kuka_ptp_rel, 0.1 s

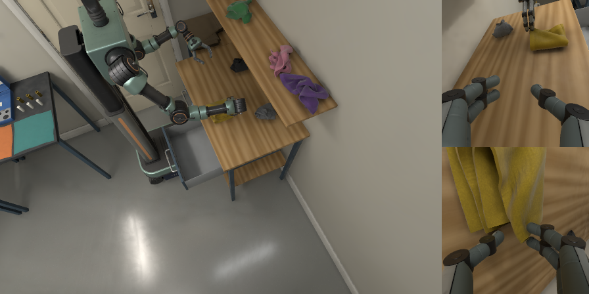R joints 25 18 61 52 -91 -97, 541 -254 857, 2 59 -81, 3 81 59, 32, tips 0 -25 145, 12 24 147, -12 24 146. L joints 2 3 103 52 -79 3, 509 79 960, 35 -74 -57, -92 -17 -34, 44, tips 0 31 145, 12 -30 147, -12 -30 146. Torso joints 807. Base. Camera 226 -1108 2148, 11 43 -90, 93 -36 -6

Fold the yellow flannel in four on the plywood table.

R: PTP_REL {A1 0.49, A2 0.51, A3 -0.28, A4 -0.17, A5 -0.42, A6 -0.04}
R: GRIP(31.2)
L: GRIP(44.4)
